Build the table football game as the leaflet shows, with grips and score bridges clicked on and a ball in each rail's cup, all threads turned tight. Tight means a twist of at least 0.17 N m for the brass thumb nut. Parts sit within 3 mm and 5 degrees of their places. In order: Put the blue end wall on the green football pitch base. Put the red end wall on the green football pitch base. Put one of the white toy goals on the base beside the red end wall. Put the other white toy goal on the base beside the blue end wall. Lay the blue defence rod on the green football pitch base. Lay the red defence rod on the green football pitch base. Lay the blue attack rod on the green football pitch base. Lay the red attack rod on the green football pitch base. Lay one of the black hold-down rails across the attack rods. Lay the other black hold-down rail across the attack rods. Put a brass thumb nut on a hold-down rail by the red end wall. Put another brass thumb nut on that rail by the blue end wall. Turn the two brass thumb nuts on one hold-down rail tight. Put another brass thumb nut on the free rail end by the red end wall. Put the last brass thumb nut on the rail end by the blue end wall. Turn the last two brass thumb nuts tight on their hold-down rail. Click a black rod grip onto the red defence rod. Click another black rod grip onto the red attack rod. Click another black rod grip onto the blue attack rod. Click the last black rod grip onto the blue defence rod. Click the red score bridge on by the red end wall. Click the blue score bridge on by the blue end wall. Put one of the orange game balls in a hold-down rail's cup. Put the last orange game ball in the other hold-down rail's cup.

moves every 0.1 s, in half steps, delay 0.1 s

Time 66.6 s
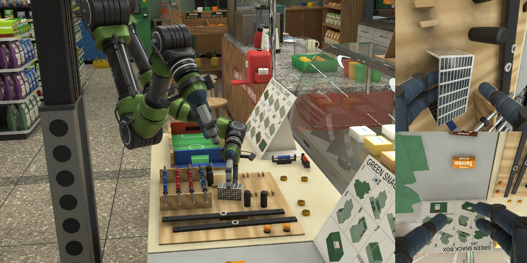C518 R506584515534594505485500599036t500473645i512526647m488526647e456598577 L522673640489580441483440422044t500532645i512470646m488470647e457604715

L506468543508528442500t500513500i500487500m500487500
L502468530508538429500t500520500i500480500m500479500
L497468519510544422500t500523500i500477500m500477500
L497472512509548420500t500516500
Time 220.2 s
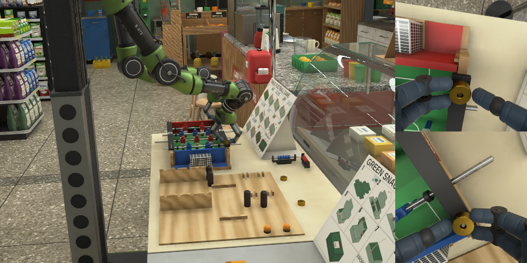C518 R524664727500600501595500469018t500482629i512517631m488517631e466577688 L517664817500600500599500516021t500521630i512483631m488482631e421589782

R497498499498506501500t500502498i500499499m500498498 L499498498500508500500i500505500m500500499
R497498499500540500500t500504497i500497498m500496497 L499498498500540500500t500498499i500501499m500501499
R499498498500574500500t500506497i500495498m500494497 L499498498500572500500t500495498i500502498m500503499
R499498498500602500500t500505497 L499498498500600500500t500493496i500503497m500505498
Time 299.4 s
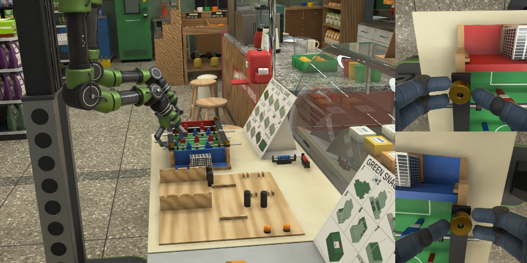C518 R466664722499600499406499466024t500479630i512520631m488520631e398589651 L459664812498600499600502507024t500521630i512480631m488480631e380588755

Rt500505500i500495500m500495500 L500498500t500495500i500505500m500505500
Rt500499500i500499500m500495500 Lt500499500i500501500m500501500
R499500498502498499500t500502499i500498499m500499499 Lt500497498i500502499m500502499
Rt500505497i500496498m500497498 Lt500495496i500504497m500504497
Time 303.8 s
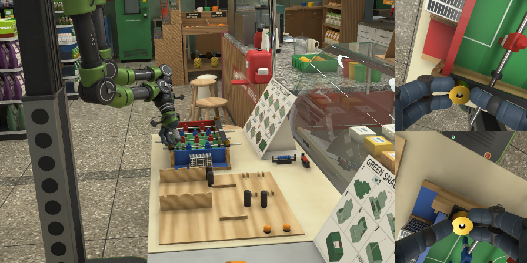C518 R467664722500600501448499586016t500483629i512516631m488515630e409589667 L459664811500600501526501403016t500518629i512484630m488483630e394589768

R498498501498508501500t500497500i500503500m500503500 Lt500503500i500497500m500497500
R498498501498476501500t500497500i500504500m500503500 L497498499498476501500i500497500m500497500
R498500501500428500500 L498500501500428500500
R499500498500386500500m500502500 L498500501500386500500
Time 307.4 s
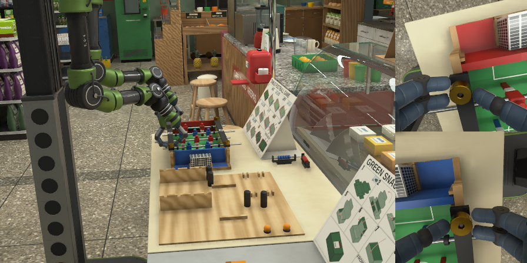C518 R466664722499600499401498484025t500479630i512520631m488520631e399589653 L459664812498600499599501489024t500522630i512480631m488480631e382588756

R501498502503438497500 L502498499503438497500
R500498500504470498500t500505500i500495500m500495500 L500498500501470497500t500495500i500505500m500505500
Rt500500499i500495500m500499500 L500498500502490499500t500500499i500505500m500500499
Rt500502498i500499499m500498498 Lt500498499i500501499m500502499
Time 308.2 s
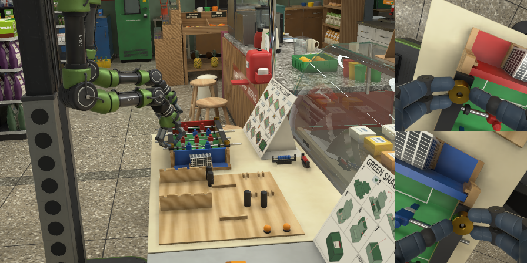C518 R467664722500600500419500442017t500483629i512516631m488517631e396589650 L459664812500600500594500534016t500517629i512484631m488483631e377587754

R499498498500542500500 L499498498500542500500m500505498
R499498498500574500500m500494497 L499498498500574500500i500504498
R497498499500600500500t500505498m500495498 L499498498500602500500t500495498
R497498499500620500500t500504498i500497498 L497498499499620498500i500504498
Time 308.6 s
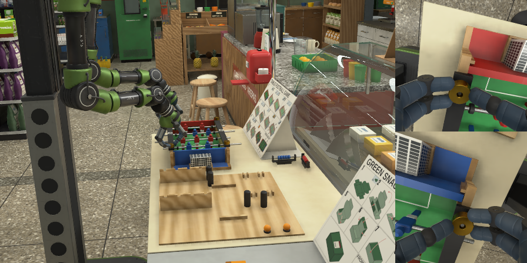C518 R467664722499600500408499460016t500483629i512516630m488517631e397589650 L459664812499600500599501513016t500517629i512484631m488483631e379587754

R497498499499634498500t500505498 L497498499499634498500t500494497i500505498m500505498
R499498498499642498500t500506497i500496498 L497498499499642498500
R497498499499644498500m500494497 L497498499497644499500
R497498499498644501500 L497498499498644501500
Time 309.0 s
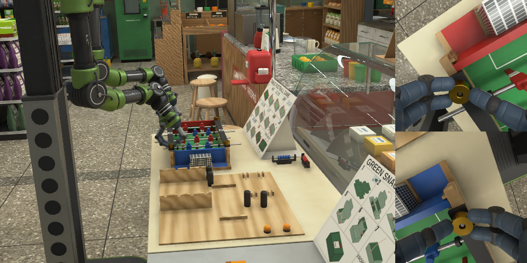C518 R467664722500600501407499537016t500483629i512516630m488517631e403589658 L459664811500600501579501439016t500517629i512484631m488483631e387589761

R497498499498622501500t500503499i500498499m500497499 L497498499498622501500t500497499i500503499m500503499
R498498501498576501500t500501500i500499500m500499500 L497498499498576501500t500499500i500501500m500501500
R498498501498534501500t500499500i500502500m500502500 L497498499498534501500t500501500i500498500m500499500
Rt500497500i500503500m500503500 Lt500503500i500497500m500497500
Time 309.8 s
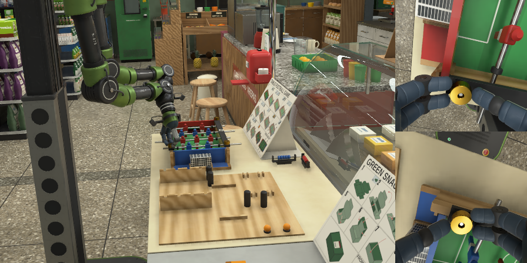C518 R467664722500600500447500585024t500479630i512520631m488520631e409589667 L459664812500600501528501404023t500521630i512481631m488480631e395589768

R497498497499358498500 L498496496499358498500t500500499
R497498497501356497500 L498498496501356497500t500500499
R499498498501362497500 L499498498501362497500
R502498499503376497500 L500498500501376497500
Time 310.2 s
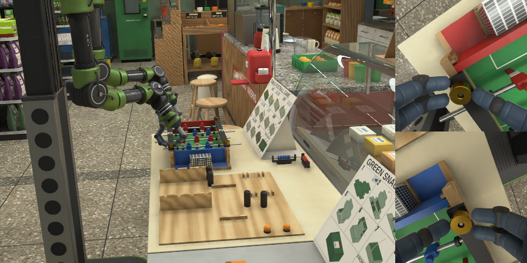C518 R466664722499600499401499517024t500479630i512520631m488521631e402589656 L459664812499600500590501457024t500521629i512479631m488479631e385589759

R500498500504388498500t500501500i500499500m500499500 L498498501502388499500i500501499m500502499
R500498500504418498500t500505500i500495500m500494500 L500498500504418498500t500495500i500506499m500506499
R500498500503452497500 L503498501503454497500i500505500
R500498500t500503500i500495500m500494500 L500498500503482497500i500505500m500505500
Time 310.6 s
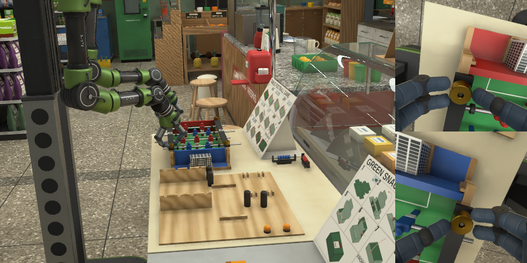C518 R466664722499600499414499449022t500480630i512519631m488519631e396589650 L459664812499600499597501525022t500520629i512481630m488481631e378587754

R500498500502494499500t500501499i500499499m500499499 L498498501502494499500t500501500i500505500m500499500
R499500498501520502500t500504497i500498498m500498498 L497500499501520502500t500499499i500501499m500502499
R499500498501556502500t500506496i500497498m500496497 L500500500500554500500t500496497i500502498m500503498
R500500500500586500500t500507496i500496498m500495497 L500500500500586500500t500495498i500501499
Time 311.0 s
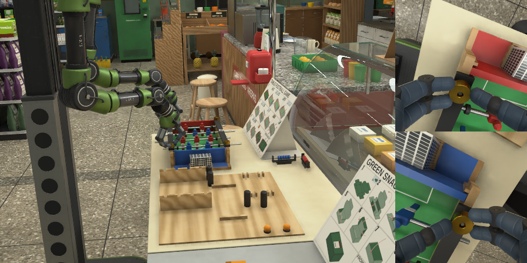C518 R467664722500600500417500444018t500482630i512517631m488517631e396589650 L459664812500600500595500531017t500518629i512485631m488483631e377587754

R500498500500610500500 L499500498500610500500i500501499
R499498498499626498500 L499498498499628498500t500495498i500502499m500503499
R499498498499638498500 L499498498499638498500m500504499
R499498498499642498500 L497498499497644499500t500494497i500503498
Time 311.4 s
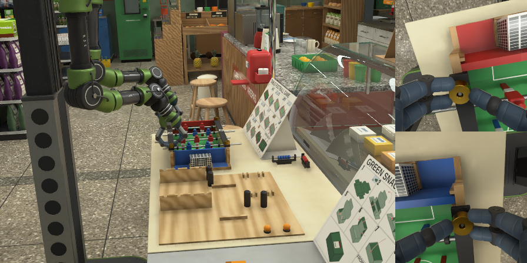C518 R467664722499600501400499503016t500483629i512516630m488517631e400589654 L459664812499600501595501470016t500517629i512484630m488484630e383588757

R498498501500644500500 L497498499497644499500m500505498
R498498501498640501500t500505498i500497499m500495498 L497498499498642501500t500495498i500503499m500504499
R500498500498604501500t500502499i500499500m500498499 L497498499498606501500t500498499i500501500m500502500
R500498500498558501500t500499500i500501500m500501500 L498498501498558501500t500501500i500499500m500499500
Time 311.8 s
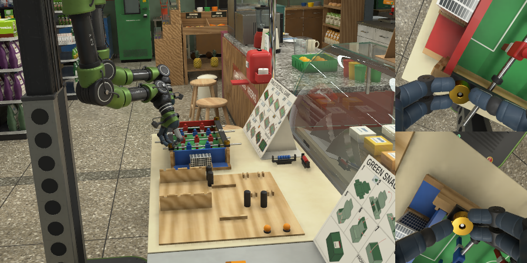C518 R467664722500600502438499579016t500483629i512516630m488517630e408589665 L459664811500600501538501408015t500517629i512485630m488484630e393589767

R498498501498522501500t500498500i500502500m500502500 L498498501498522501500t500502500i500498500m500498500
R498498501498504501500t500497500i500503500m500504500 L498498501498504501500t500503500i500496500m500496500
R497498499501462502500m500503500 L497500499498462501500
R497500499501412502500 L499500498500414500500
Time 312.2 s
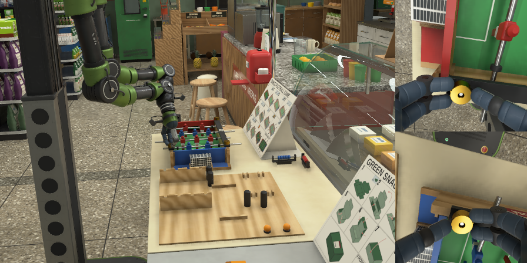C518 R467664722501600500460500592021t500480629i512518630m488519631e411588669 L459664812500600500513500401020t500520629i512483630m488482631e396589770

R497500499500376500500 L498500496500376500500
R497498497499362498500 L498496496500362500500
R498498496501356497500 L497496497500356500500
R499498498501356497500i500501500 L499496498502356499500i500499500
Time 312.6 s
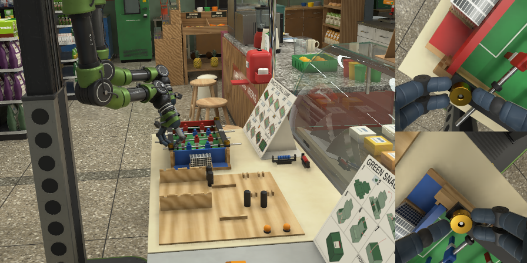C518 R467664722499600500413499550024t500479629i512520630m488520631e405589661 L459664812499600500570501428023t500521629i512481630m488480631e389589763

R500500500501368497500t500499500 L500498500501368497500
R500498500503382497500 L500498500503382497500
R500498500504398498500t500504500i500496500m500496500 L500498500503398497500t500496500i500504500m500504500
R502498499504432498500t500505500i500495500m500495500 L500498500503432497500m500505500
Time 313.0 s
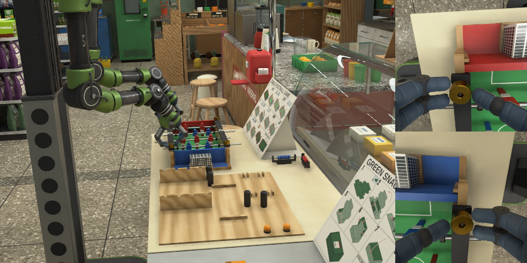C518 R466664722499600499405499470025t500478629i512520630m488520631e398589651 L459664812499600499600501503024t500521629i512480630m488480631e380588755

R502498499503466497500t500505500i500495500m500495500 L502498499503466497500t500496500i500505500m500505500
R500498500502488499500t500499500i500495500m500498500 L500500500502488499500t500500501i500505500m500505500
R498500501500502500500t500502499i500499499m500499499 L500500500503502501500t500499500i500501500m500501500
R499500498500532500500t500504497i500498498m500497498 L500500500501534502500t500497498i500502499m500502498
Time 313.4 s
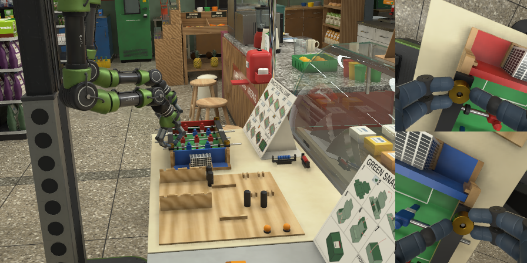C518 R467664722500600500418500442018t500482630i512517631m488517631e396589650 L459664812500600500594500533017t500518630i512484631m488484631e377587754

R500500500500568500500t500507496i500496497m500496497 L500500500500568500500t500494496i500503498m500504497
R500500500500596500500m500496498 L500500500500596500500
R500498500500618500500i500497499 L499500498499618498500
R500498500499632498500 L499498498499634498500
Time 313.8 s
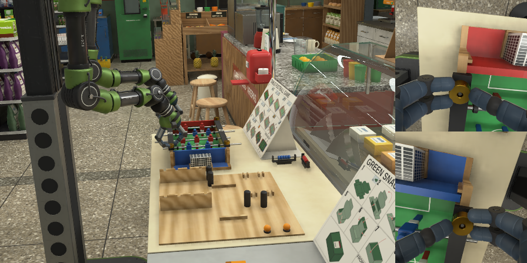C518 R467664722499600500404499472017t500482629i512516630m488517630e398589651 L459664812499600500600501501015t500517629i512484630m488484630e380588755

R500498500499640498500 L499498498497642499500
R500498500499644498500 L499498498497644499500
R500498500500644500500 L498498501497644499500i500504498
R500498500498630501500t500504499i500498499m500497499 L498498501498630501500t500497499i500502499m500503499
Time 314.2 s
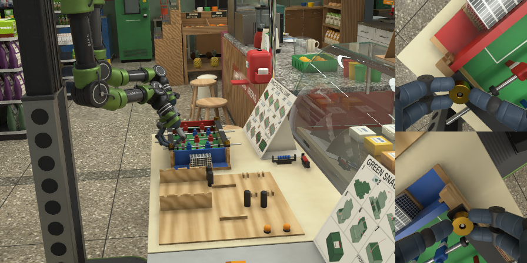C518 R467664722500600501415499553017t500483629i512516630m488517630e405589660 L459664811500600501567501426015t500517628i512484630m488484630e389589763

R500498500498586501500t500501500i500499500m500499500 L500498500498586501500t500499500i500501500m500501500
Rt500499500i500501500m500501500 L500498500498542501500t500501500i500499500m500499500
R498498501498512501500t500497500i500502500m500503500 L500498500498514501500t500502500i500497500m500497500
R498498501499490503500i500502500 L497498499498490501500t500502499i500496500m500497500
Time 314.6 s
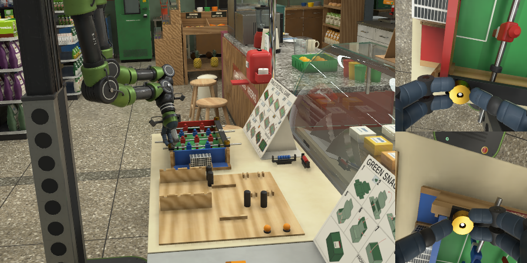C518 R467664722501600501459500591018t500482629i512517630m488517631e410588669 L459664811501600501515500401017t500518629i512484630m488484630e396589770

R497500499499444503500 L497498499500444500500
R497500499500396500500 L497500499500396500500t500501500
R497500497500368500500i500501500 L499498498500368500500t500501500m500499500
R497498497501358497500m500501500 L498496496500358500500
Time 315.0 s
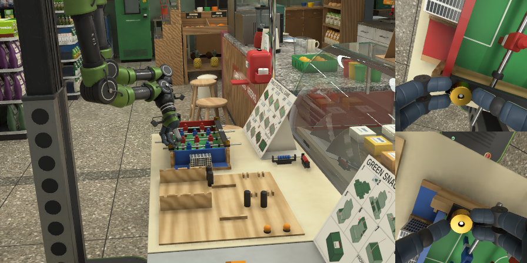C518 R467664722499600500435499576023t500479629i512519630m488520631e408589666 L459664812500600500541500409022t500521629i512481630m488481630e393589767

R498498496501356497500i500501500 L498496496500358500500m500499500
R499498498501360497500t500499500 L499498498501360497500
R500498500501374497500 L500498500503374497500t500500501i500499500m500499500
R500498500502386499500 L500500500503386497500
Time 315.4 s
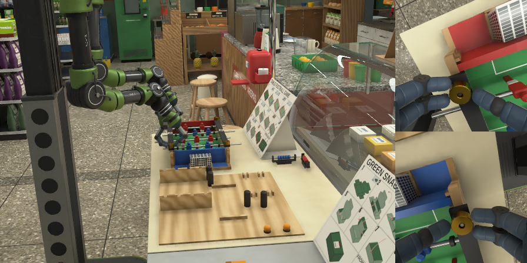C518 R467664722499600499400499499024t500479629i512520631m488520631e400589654 L459664812498600499596501473023t500521629i512480630m488480631e384588757

R500498500504410498500t500505500i500495500m500495500 L500498500503410497500t500496501i500505500m500505500
R502498499503444497500t500505500 L500498500503444497500t500495500i500505500m500505500
Rt500505500i500495500m500495500 L500498500t500495500m500505500
R500498500502492499500t500501500i500499500m500499500 Lt500499500i500499500m500502500
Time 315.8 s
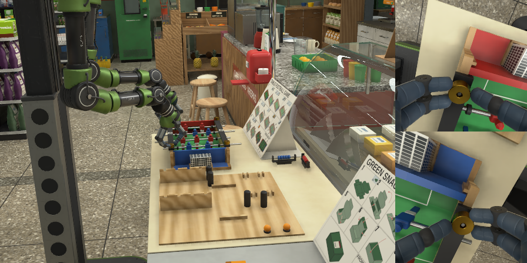C518 R467664722500600500417500444019t500482629i512517631m488518631e396589650 L459664812500600500595500531018t500518630i512483630m488483631e377587754

Rt500502498i500498498m500498498 Lt500498498i500502499m500501499
Rt500505497i500496498m500497498 Lt500496497i500504498m500503498
Rt500506496i500495497m500496497
Lt500496498m500504498
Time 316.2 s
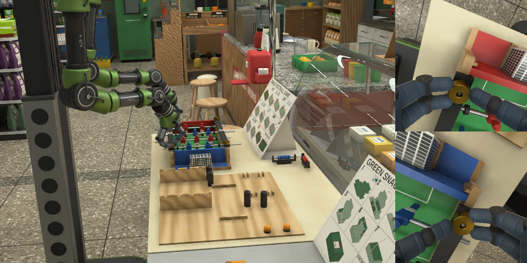C518 R467664722500600500419500441018t500482629i512517631m488517631e396589650 L459664812500600500594500533017t500517629i512483630m488483631e377587754

R500498500500504500500i500494497m500495498 L500498500500504500500
R497500499500532500500t500505498 L499500498500530500500
R499498498500566500500 L499500498500564500500
R499498498500594500500 L499498498500594500500
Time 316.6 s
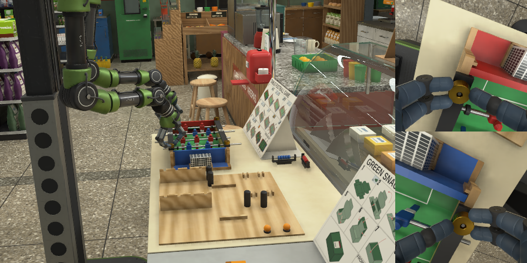C518 R467664722500600500416500446017t500483629i512517630m488517630e396589650 L459664812500600500596500528016t500517629i512483630m488484630e377587754

R499500498500616500500 L499498498500616500500
R497500499499632498500 L499498498500632500500t500496498
R497498499499640498500 L497498499499640498500
R497498499499644498500 L497498499497642499500t500495498
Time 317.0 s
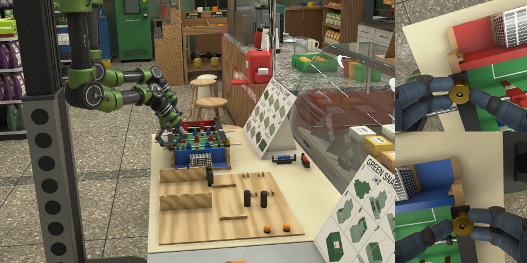C518 R467664722499600501400499509017t500483629i512516630m488517630e401589655 L459664812499600501593501464016t500517629i512483630m488484630e384588758

R497498499498644501500 L497498499498644501500i500505498m500504498
R497498499498632501500t500504498i500497499m500497499 L497498499498632501500t500496498i500503499m500503499
R497498499498590501500t500501500i500499500m500499500 L497498499498590501500t500499500i500501500m500501500
R497498499498546501500t500499500i500501500m500501500 L497498499498544501500t500501500i500499500m500499500
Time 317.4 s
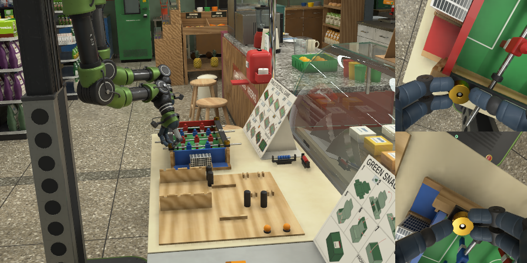C518 R467664722500600501443499582017t500483629i512516630m488517630e408589666 L459664811501600501532501405016t500517629i512483630m488484630e394589767

Rt500498500i500502500m500502500 L497498499499516503500t500502500i500497500m500497500
R497500499499492503500t500497500i500503500m500503500 L497500499501494502500t500503500i500496500m500497500
R498500501498448501500 L498500501501448502500i500498500
R498500501500400500500 L498500501500400500500i500499500
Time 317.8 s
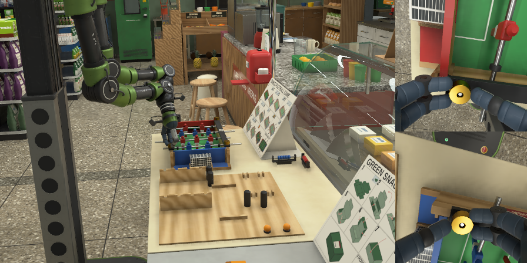C518 R467664722500600501459500591021t500480629i512518631m488518631e411588669 L459664811500600500514500401021t500520629i512481630m488482630e396589770

R497498499500370500500i500501500 L498498501500370500500m500499500
R498498496500360500500 L498496496500360500500
R498498496501356497500i500501500 L498496496502356499500
R499500498501358497500 L499498498501358497500
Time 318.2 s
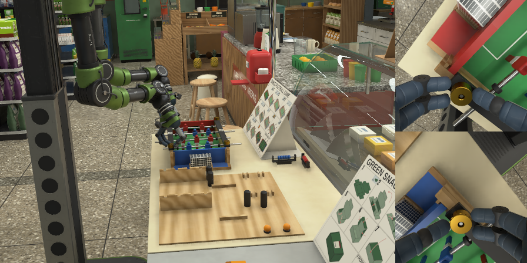C518 R467664722499600500410499544024t500479629i512520631m488520631e404589660 L459664812499600500574501433023t500521630i512480630m488480631e389589762

R499498498503372497500 L500498500503372497500
R500498500503386497500 L500498500503386497500
R500498500504408498500t500505500i500495500m500495500 L500498500503408497500t500495500i500505500m500505500
R501498502503442497500 L500498500503442497500
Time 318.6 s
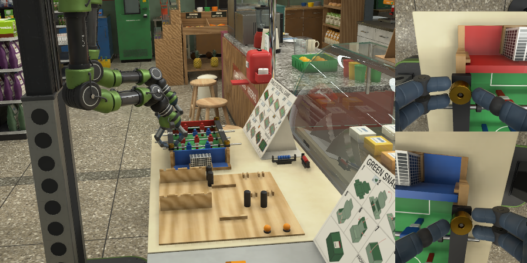C518 R466664722499600499406499465024t500479629i512520631m488520631e397589651 L459664812499600499600501508023t500521630i512480630m488480631e380587755

R500498500502474499500t500505500i500495500m500495500 L500498500502474499500t500495500i500505500m500505500
R500498500502490499500t500499500i500500499m500495500 L500498500502492499500t500499500i500501500m500501500
R499500498500510500500t500502499i500498499m500498499 L500500500500510500500t500497498i500502499m500502499
R499500498500544500500t500505497i500496498m500497498 L497500499500544500500t500495497i500504498m500504498
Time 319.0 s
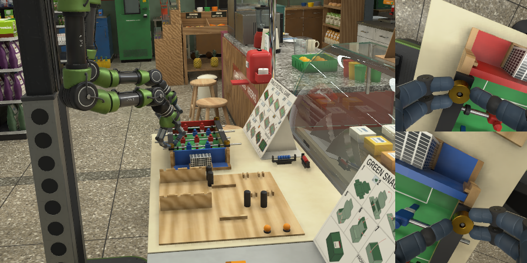C518 R467664722500600500418500442018t500482630i512517631m488516632e396589650 L459664812500600500594500533017t500518630i512483631m488483631e377587754

R500500500500576500500t500507496i500495498m500497497 L499500498500576500500t500493495i500505497m500505497
R499500498500604500500t500505497i500497498 L499500498500602500500t500493496
R499500498500622500500i500497499 L499498498500622500500i500505498m500505498
R499498498499636498500t500505498 L499498498499636498500t500494497i500504498m500504498
